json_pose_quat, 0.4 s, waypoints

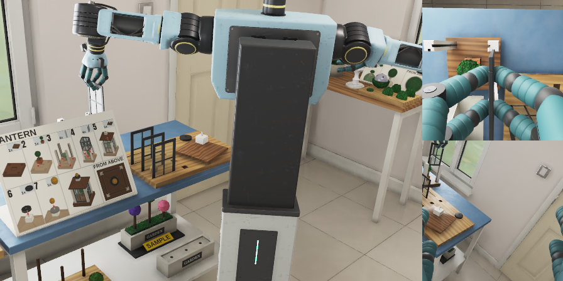R 490 -313 447, 30 95 -12, 88 -22 43, 112, tips 19 -66 131, 19 66 131, -19 66 131, -19 -66 131. L 397 595 304, 15 15 -98, 70 -71 0, 0, tips 19 6 131, 19 -8 131, -19 -8 131, -19 6 130. Base. Camera -1341 139 879, 91 1 -41, 3 -100 5
{"right": {"position": [0.490, -0.313, 0.447], "rotation": [0.263, -0.492, -0.566, -0.607], "gripper": 0.112, "thumb": [0.019, -0.066, 0.131], "index": [0.019, 0.066, 0.131], "middle": [-0.019, 0.066, 0.131], "ring": [-0.019, -0.066, 0.131]}, "left": {"position": [0.397, 0.595, 0.304], "rotation": [0.039, -0.920, -0.377, -0.098], "gripper": 0.000, "thumb": [0.019, 0.006, 0.131], "index": [0.019, -0.008, 0.131], "middle": [-0.019, -0.008, 0.131], "ring": [-0.019, 0.006, 0.130]}, "base": [0.000, 0.000, 0.000]}

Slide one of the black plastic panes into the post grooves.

{"left": {"position": [0.398, 0.593, 0.224], "rotation": [0.049, -0.920, -0.376, -0.098], "gripper": 0.001, "thumb": [0.019, -0.009, 0.123], "index": [0.019, 0.017, 0.116], "middle": [-0.019, 0.015, 0.117], "ring": [-0.019, -0.015, 0.118]}}
